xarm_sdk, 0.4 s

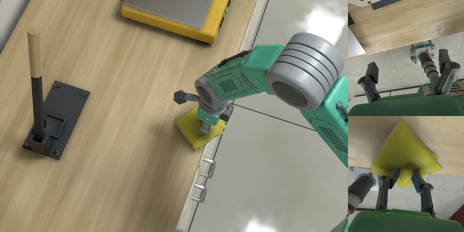R 426 -384 26, -1 0 -100, -7 -100 0, 28. L 496 189 348, 0 0 -100, 0 -100 0, 116. Base. Camera 321 190 1377, 13 -38 -92, -93 -37 2
right.set_servo_cartesian([425.6, -384.3, 26.2, -179.8, 0.3, -4.2])
right.set_gripper_position(208)
left.set_servo_cartesian([495.7, 188.8, 348.4, -180.0, 0.1, 0.0])
left.set_gripper_position(850)
base.move(0.0, 0.0, 0.0)

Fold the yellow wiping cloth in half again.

right.set_servo_cartesian([424.8, -385.0, 53.4, -178.5, -0.7, -5.4])
left.set_servo_cartesian([495.6, 188.5, 348.4, -179.9, 0.1, 0.0])
